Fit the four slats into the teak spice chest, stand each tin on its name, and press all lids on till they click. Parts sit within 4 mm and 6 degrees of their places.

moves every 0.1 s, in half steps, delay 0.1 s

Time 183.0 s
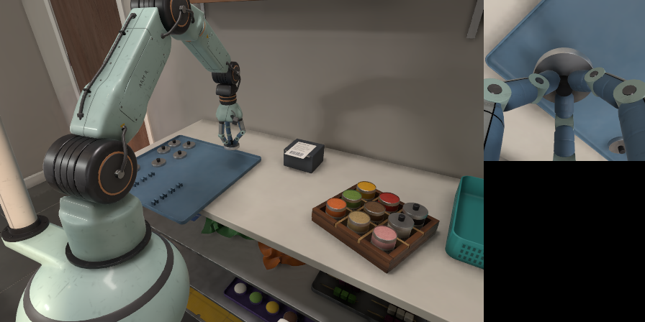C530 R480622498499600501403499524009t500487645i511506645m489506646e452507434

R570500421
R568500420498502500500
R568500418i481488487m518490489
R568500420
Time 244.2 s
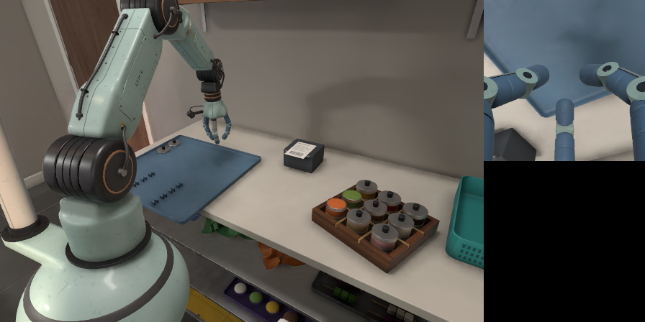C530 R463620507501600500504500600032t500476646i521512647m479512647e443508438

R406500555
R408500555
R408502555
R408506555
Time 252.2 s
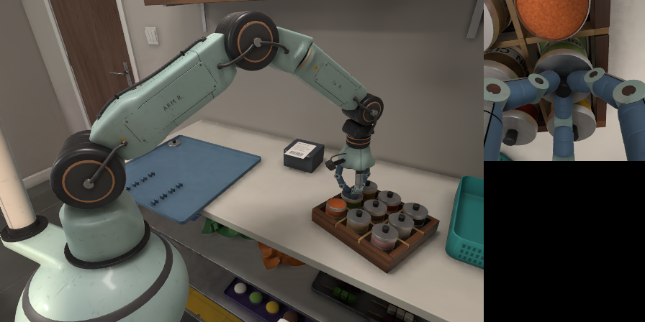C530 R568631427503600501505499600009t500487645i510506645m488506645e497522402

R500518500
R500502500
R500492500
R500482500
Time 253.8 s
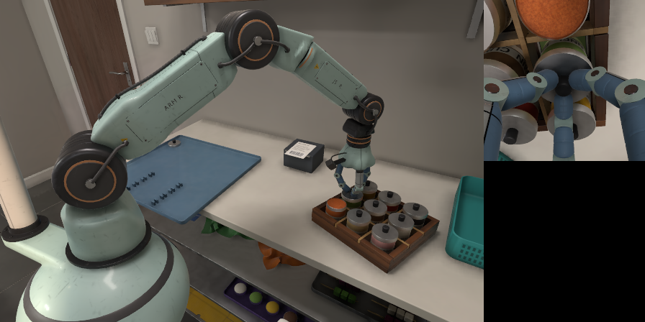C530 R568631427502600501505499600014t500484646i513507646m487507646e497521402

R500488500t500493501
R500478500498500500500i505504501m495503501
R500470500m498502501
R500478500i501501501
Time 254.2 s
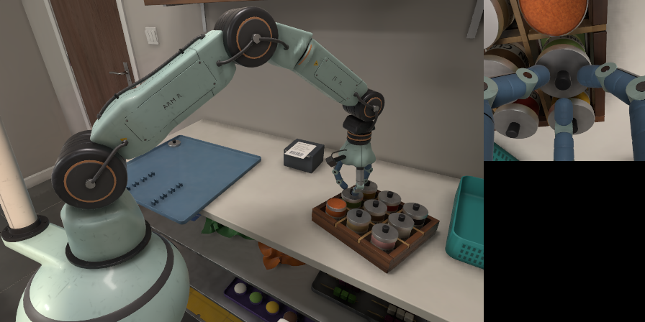C530 R568628427503600500505500600030t500477646i520511646m480511646e496520402

hold
hold
hold
R476490518
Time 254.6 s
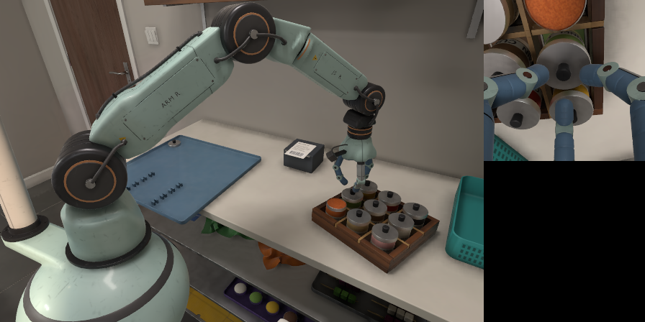C530 R568625427503600500505500600032t500476646i521512647m479512647e495518402

R452480539
R434480556502500500500
R423488565
R419494566502498500500
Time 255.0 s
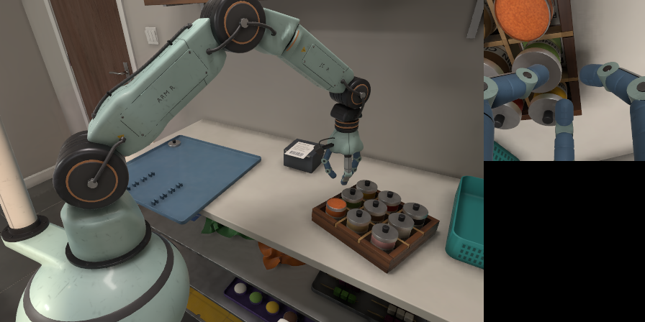C530 R559622435503600501505499600032t500476646i521512647m479512647e489513405

R419496568504498500500
R417496568504498502500
R417498568504498502500
R419500568504498502500
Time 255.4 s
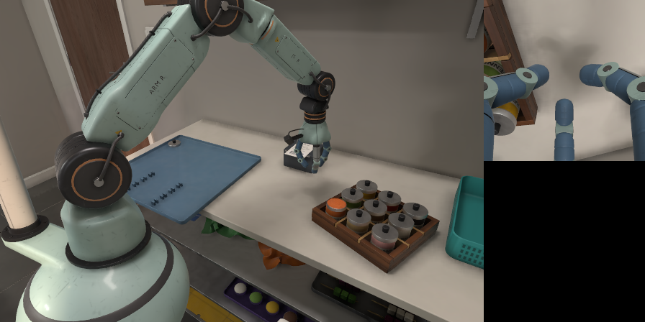C530 R541621450503600502504497600032t500476646i521512647m479512647e479506411

R419500566504498502500
R419500568506498503500
R417498568506498501500
R419500568504496500500
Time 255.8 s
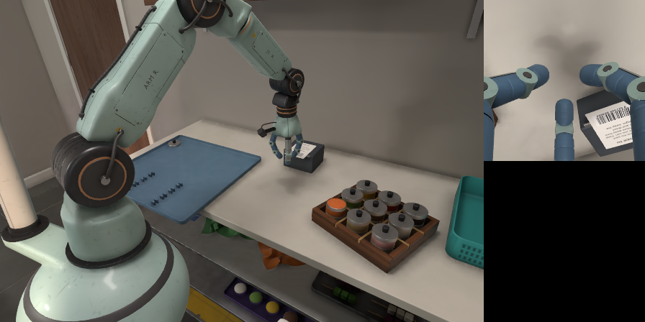C530 R523620465502600505503495600032t500476646i521512647m479512647e470503417

R417500568504496502500
R419500568504498502500
R419500568506498503500
R419500568
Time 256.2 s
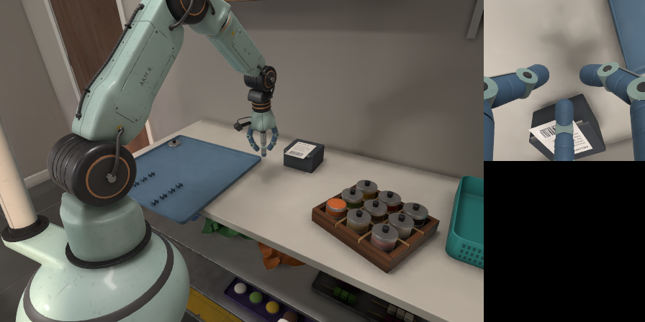C530 R505620480502600508501492600032t500476646i521512647m479512647e462502422

R419500566504498500500
R419500566504498500500
R419500568506498503500
R419500568506496503500
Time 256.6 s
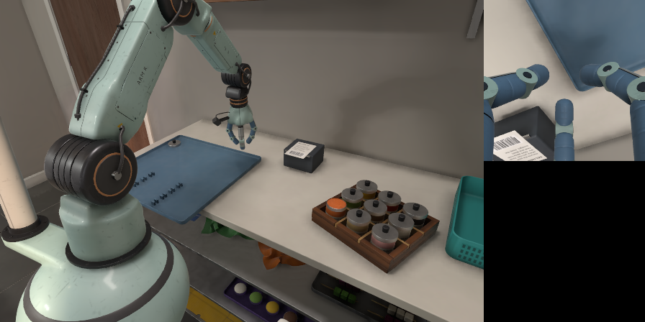C530 R487620495501599511499489599032t500476646i521512647m479512647e454503429

R417500568
R417500566504498500500
R419500566506498501500
R419500568
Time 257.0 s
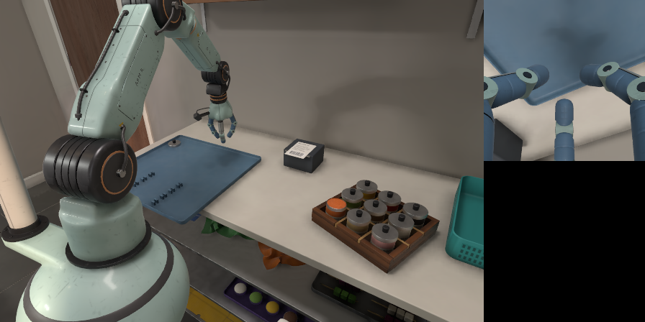C530 R468620510500599514497486599032t500476646i521512647m479512647e446506435

R419500568504498502500
R417500568506496503500
R417500568506496501500
R419502568
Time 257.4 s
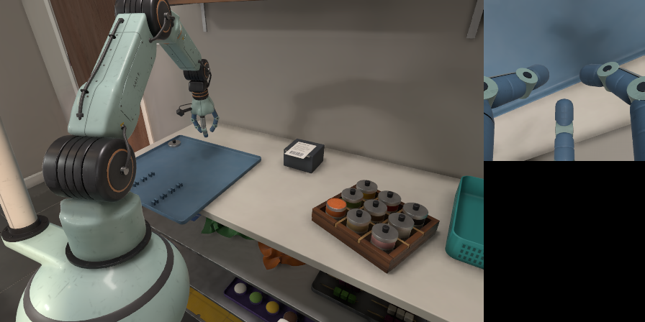C530 R450620525499599516496484599032t500476646i521512647m479512647e438511442

R419506568504498500500
R419508568506498503500
R419510566506498503500
R419516566506498501500
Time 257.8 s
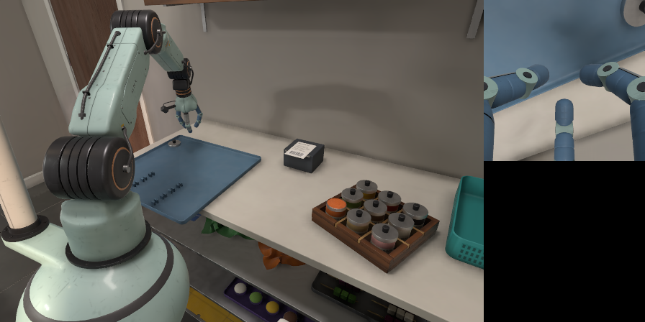C530 R432621540499598519494481598032t500476646i521512647m479512647e429521450

R419522566
R426534561504498500500
R434544556
R456548540
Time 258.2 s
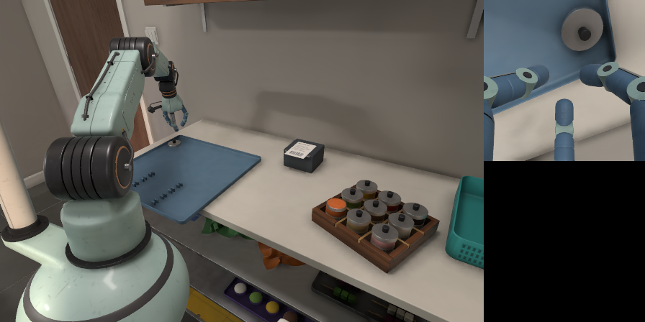C530 R415626554499598521493479597032t500476646i521512647m479512647e420538458

R476546522
R491528509
hold
hold
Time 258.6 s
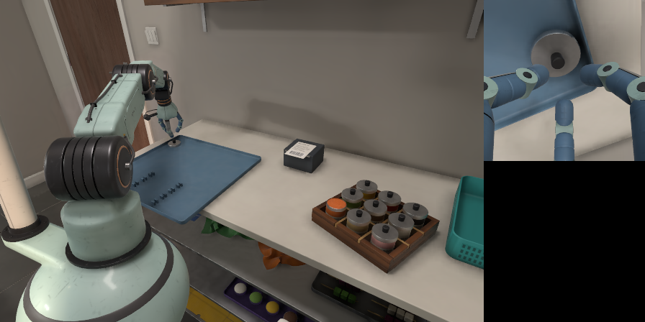C530 R408636560499598522493478597032t500476646i521512647m479512647e416553462

hold
R500526500t500501500m501500500
R500550500502498500500t500504499i495497498m506497498
R502552502t500504500i496497500m504497500
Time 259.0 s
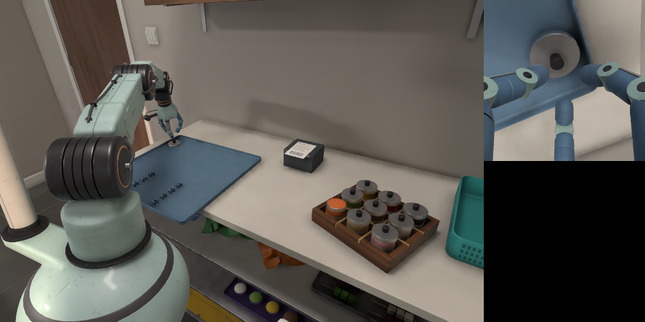C530 R408637560498597522493478597032t500476646i521512647m479512647e416554462

R502538500t500511500i490494500m510494500
R500520500t500503499i496497498m505497498
Rt500510496i487492493m514492493
Rt500515492i480488487m521488486
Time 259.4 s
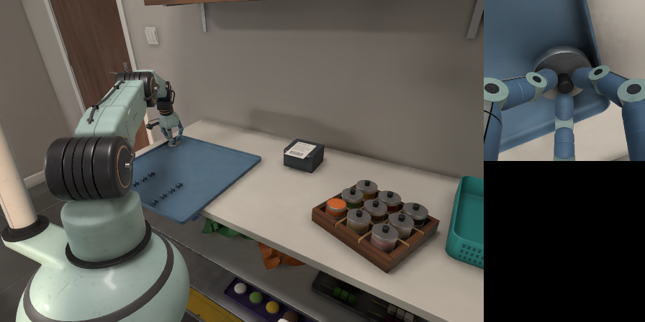C530 R408645560498597523492477597015t500485646i514508646m487508646e417559463

hold
R500496500m519490489
R502476498
R504452496i481491489
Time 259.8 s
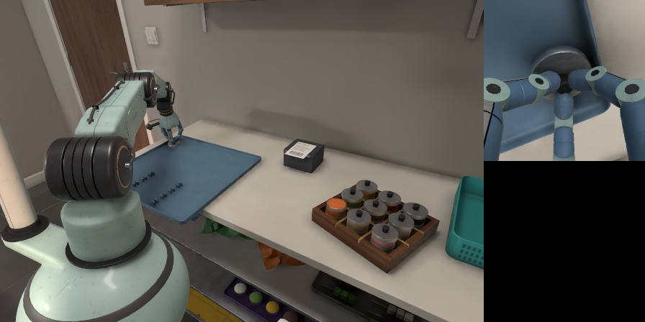C530 R408646560498597523492477597009t500487644i512506645m489506645e416559463

R520430482
R538422464
R556430445
R567450434
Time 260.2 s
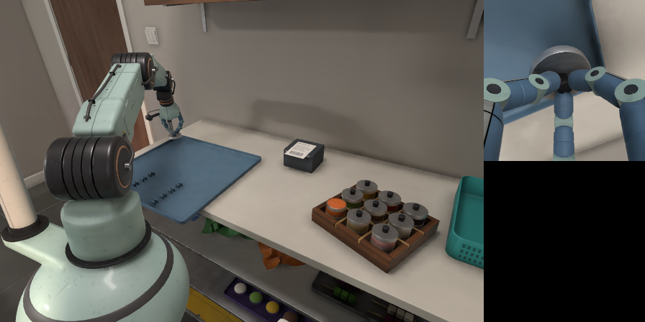C530 R414630554498597524492476597009t500487644i512506645m489506645e421535457

R573464429498502500500
R576474425
R578482423
R578490423
